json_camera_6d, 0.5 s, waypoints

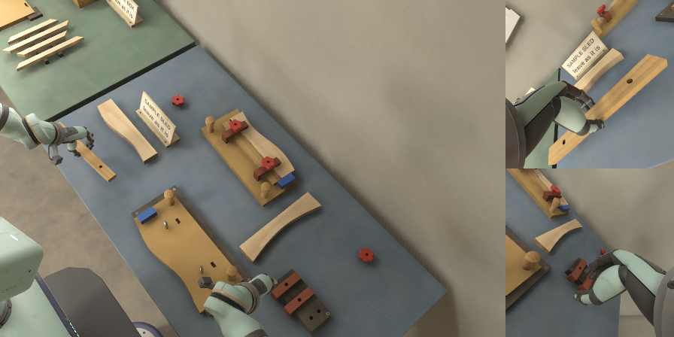R 10 289 1117, -5 52 86, 77 -53 36, 34, tips 13 16 105, 18 63 105, 3 63 105. L -485 -54 1395, -5 51 86, -66 62 -41, 22, tips 13 -20 105, 18 -55 106, 3 -56 105. Base. Camera 2066, 5 -51 -86
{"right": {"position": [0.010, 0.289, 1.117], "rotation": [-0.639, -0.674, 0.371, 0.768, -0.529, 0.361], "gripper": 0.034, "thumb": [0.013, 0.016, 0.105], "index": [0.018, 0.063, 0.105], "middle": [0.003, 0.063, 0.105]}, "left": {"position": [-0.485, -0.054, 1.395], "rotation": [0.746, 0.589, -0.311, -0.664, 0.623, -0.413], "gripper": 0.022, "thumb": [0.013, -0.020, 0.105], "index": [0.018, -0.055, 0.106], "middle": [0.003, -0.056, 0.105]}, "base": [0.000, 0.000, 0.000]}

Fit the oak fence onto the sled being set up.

{"right": {"position": [0.010, 0.290, 1.117], "rotation": [-0.641, -0.672, 0.370, 0.766, -0.531, 0.362], "gripper": 0.034, "thumb": [0.013, 0.015, 0.105], "index": [0.018, 0.063, 0.105], "middle": [0.003, 0.063, 0.105]}, "left": {"position": [-0.408, -0.031, 1.303], "rotation": [0.719, 0.611, -0.331, -0.693, 0.600, -0.399], "gripper": 0.007, "thumb": [0.016, -0.047, 0.095], "index": [0.017, -0.037, 0.100], "middle": [0.004, -0.047, 0.102]}, "base": [0.000, 0.000, 0.000]}
